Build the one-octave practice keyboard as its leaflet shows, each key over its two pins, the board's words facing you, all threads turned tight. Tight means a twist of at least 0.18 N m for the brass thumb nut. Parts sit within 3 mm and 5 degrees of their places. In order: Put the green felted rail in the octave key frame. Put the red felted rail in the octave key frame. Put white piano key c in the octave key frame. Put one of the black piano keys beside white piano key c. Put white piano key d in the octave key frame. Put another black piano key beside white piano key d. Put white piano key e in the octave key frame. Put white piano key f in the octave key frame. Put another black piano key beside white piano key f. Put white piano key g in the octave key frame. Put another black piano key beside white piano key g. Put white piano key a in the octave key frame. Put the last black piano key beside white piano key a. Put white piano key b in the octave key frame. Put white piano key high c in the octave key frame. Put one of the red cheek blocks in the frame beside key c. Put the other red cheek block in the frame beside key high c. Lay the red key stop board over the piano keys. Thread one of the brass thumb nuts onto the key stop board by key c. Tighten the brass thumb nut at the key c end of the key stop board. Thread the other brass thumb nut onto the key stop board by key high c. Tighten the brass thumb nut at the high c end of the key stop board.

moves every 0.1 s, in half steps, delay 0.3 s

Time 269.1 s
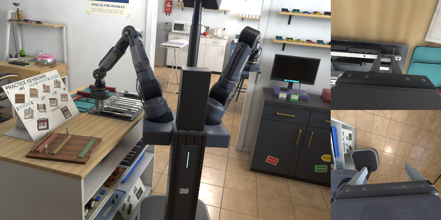C521 R642613691500600500600500506110e612535622 L409669672500600499404500528027e457548666

L498420486
L490422457500498500500
L482440426500496500500
L472464399500496498500
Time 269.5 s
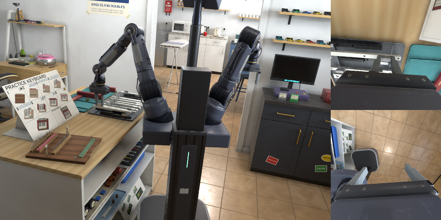C521 R642613691500600500600500506110e612535622 L409656671500600499404500528027e462542659

L468486385500496498500
L467496381500496500500
L467498379500494500500
L467498381
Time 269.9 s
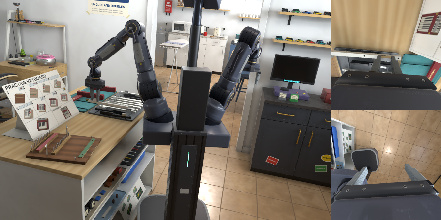C521 R642613691500600500600500506110e612535622 L402648648500600500403500525027e461537644

L466500384498496500500
L466500384498494500500
L468500383500494500500
L465498382500496500500
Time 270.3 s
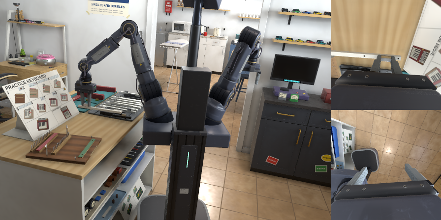C521 R642613691500600500600500506110e612535622 L396648625500600500402500522027e455539639

L465498380500496500500
L467500381500496500500
L469500379498494500500
L467498377498494500500
